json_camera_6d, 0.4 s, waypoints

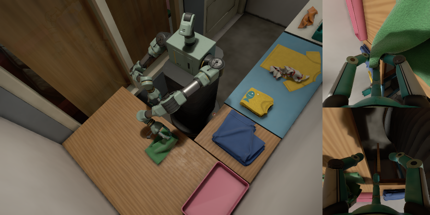R -23 -37 1552, 33 59 73, 93 -34 -14, 67, tips 0 -42 147, 36 21 147, -36 21 147. L 55 212 1385, 77 64 7, -46 47 75, 3, tips 0 10 147, 5 -10 143, -7 -3 147. Base. Camera 2204, -16 -45 -88
{"right": {"position": [-0.023, -0.037, 1.552], "rotation": [-0.165, -0.730, 0.664, 0.930, -0.339, -0.142], "gripper": 0.067, "thumb": [0.000, -0.042, 0.147], "index": [0.036, 0.021, 0.147], "middle": [-0.036, 0.021, 0.147]}, "left": {"position": [0.055, 0.212, 1.385], "rotation": [-0.449, 0.609, -0.653, -0.459, 0.470, 0.754], "gripper": 0.003, "thumb": [0.000, 0.010, 0.147], "index": [0.005, -0.010, 0.143], "middle": [-0.007, -0.003, 0.147]}, "base": [0.000, 0.000, 0.000]}

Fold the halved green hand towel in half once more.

{"right": {"position": [-0.023, -0.037, 1.552], "rotation": [-0.165, -0.730, 0.664, 0.930, -0.339, -0.142], "gripper": 0.067, "thumb": [0.000, -0.042, 0.147], "index": [0.036, 0.021, 0.147], "middle": [-0.036, 0.021, 0.147]}, "left": {"position": [0.060, 0.210, 1.393], "rotation": [-0.457, 0.607, -0.650, -0.458, 0.465, 0.757], "gripper": 0.029, "thumb": [0.000, -0.018, 0.128], "index": [-0.017, 0.010, 0.122], "middle": [0.026, 0.015, 0.116]}, "base": [0.000, 0.000, 0.000]}
